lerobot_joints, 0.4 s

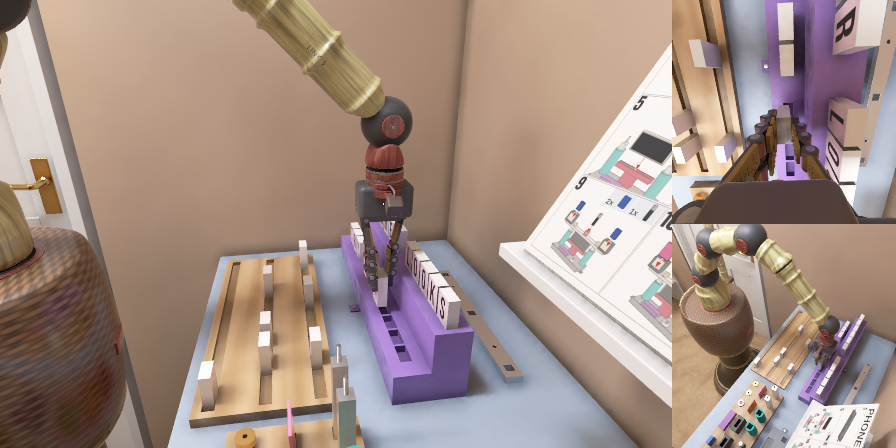R joints 9 32 28 76 0 45 -89, 673 -102 926, -1 0 -100, 98 -18 -1, 17. Torso joints 274. Base. Camera 395 -714 1303, 28 88 -38, 95 -31 -2
{"j1.pos": 9.1, "j2.pos": 31.9, "j3.pos": 28.3, "j4.pos": 75.5, "j5.pos": 0.1, "j6.pos": 44.9, "j7.pos": -88.8, "grip.pos": 13, "t1.pos": 274.1, "forward.pos": 0.0, "left.pos": 0.0, "turn_left.pos": 0.0}

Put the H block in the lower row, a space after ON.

{"j1.pos": 9.1, "j2.pos": 34.0, "j3.pos": 26.7, "j4.pos": 75.8, "j5.pos": 0.0, "j6.pos": 43.5, "j7.pos": -88.7, "grip.pos": 9, "t1.pos": 274.2, "forward.pos": 0.1, "left.pos": 0.0, "turn_left.pos": 0.0}
